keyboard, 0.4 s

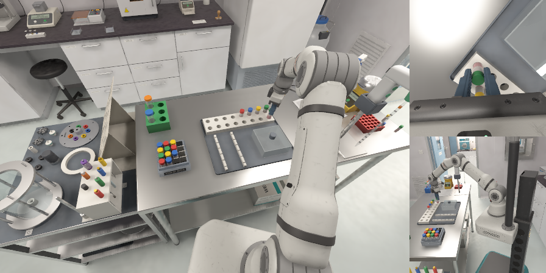R 330 623 665, 0 100 0, -53 0 -85, 21. Base. Head 13 51. Camera 700, 0 78 63, 100 0 0

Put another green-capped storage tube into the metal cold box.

> a39 r48 s24 x5
